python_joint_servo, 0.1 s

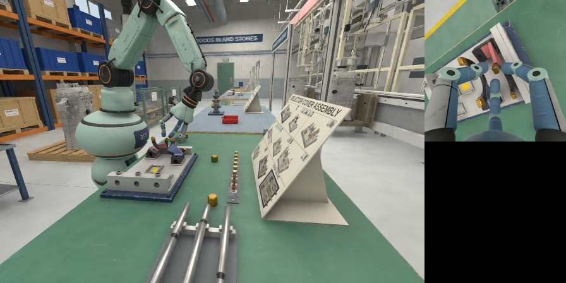R joints 22 37 109 -13 60 -41, 293 -185 910, -55 -3 -83, 73 47 -50, 25, tips 0 -21 145, 17 10 145, -18 10 145. Torso joints 305. Base. Camera 572 -918 1120, -14 95 -29, 99 14 -2
arm.servo_j([0.378, 0.648, 1.900, -0.232, 1.051, -0.711])
arm.gripper.move(0.025)
arm.move_thumb(0.000, -0.021, 0.145)
arm.move_index(0.017, 0.010, 0.145)
arm.move_middle(-0.018, 0.010, 0.145)
torso.move(0.305)
base.move(0.000, 0.000, 0.000)

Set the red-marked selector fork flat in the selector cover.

arm.servo_j([0.382, 0.658, 1.915, -0.236, 1.026, -0.707])
arm.gripper.move(0.012)
arm.move_thumb(0.000, -0.020, 0.145)
arm.move_index(0.014, 0.009, 0.145)
arm.move_middle(-0.016, 0.009, 0.145)
